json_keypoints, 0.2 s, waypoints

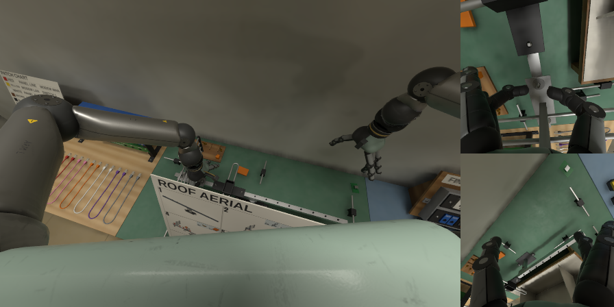R 426 -480 282, 0 1 -100, -87 -50 0, 125, tips 0 -72 146, 23 101 130, 0 70 147, -23 102 129. L 430 101 125, 2 -2 -100, -82 58 -3, 27, tips 0 24 129, 23 -96 135, 0 -20 131, -23 -92 138. Base. Camera 124 -7 846, 52 -3 -85, -7 -100 0
{"right": {"points": [426.1, -480.5, 402.0, 488.6, -443.7, 282.0, 362.8, -515.6, 281.9], "thumb": [0.0, -72.3, 145.8], "index": [23.0, 101.4, 130.3], "middle": [0.0, 70.2, 147.0], "ring": [-23.0, 102.4, 129.0]}, "left": {"points": [428.2, 104.2, 245.2, 411.3, 114.9, 124.6, 449.4, 88.0, 125.9], "thumb": [0.0, 24.0, 128.9], "index": [23.0, -95.5, 135.2], "middle": [0.0, -20.4, 130.7], "ring": [-23.0, -91.8, 138.1]}, "base": [0.0, 0.0, 0.000]}

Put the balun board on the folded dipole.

{"right": {"points": [424.0, -488.5, 393.7, 479.2, -456.3, 273.8, 367.8, -518.6, 273.7], "thumb": [0.0, -62.3, 144.8], "index": [23.0, 102.8, 129.4], "middle": [0.0, 60.2, 147.0], "ring": [-23.0, 102.5, 128.9]}, "left": {"points": [427.5, 104.3, 274.6, 408.7, 116.4, 153.9, 450.4, 87.0, 155.3], "thumb": [0.0, 24.9, 129.0], "index": [23.0, -102.5, 129.2], "middle": [0.0, -23.2, 130.4], "ring": [-23.0, -96.4, 134.8]}, "base": [0.1, -0.1, 0.000]}
